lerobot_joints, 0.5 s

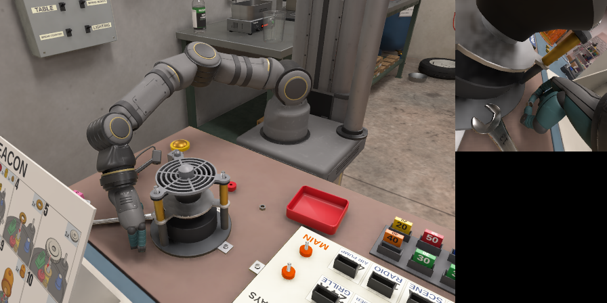R joints 39 70 66 63 -31 54 -55, 620 28 -2, 0 0 -100, 51 86 0, 3, tips 14 27 90, 15 48 91, 6 37 54. Torso joints 488. Base. Camera 852 441 470, -65 -55 -52, -64 77 -2
{"j1.pos": 39.2, "j2.pos": 69.9, "j3.pos": 66.5, "j4.pos": 63.3, "j5.pos": -31.0, "j6.pos": 54.3, "j7.pos": -54.7, "grip.pos": 4, "thumb_x.pos": 14.3, "thumb_y.pos": 27.3, "thumb_z.pos": 89.9, "index_x.pos": 15.3, "index_y.pos": 48.3, "index_z.pos": 91.3, "middle_x.pos": 5.5, "middle_y.pos": 37.3, "middle_z.pos": 53.6, "t1.pos": 487.5, "forward.pos": 0.0, "left.pos": 0.0, "turn_left.pos": 0.0}

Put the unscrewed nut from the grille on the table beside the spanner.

{"j1.pos": 39.2, "j2.pos": 69.9, "j3.pos": 66.5, "j4.pos": 63.3, "j5.pos": -31.0, "j6.pos": 54.3, "j7.pos": -54.6, "grip.pos": 6, "thumb_x.pos": 14.3, "thumb_y.pos": 26.3, "thumb_z.pos": 89.9, "index_x.pos": 15.3, "index_y.pos": 50.4, "index_z.pos": 91.4, "middle_x.pos": 5.5, "middle_y.pos": 36.9, "middle_z.pos": 54.0, "t1.pos": 487.5, "forward.pos": -0.1, "left.pos": 0.1, "turn_left.pos": 0.0}
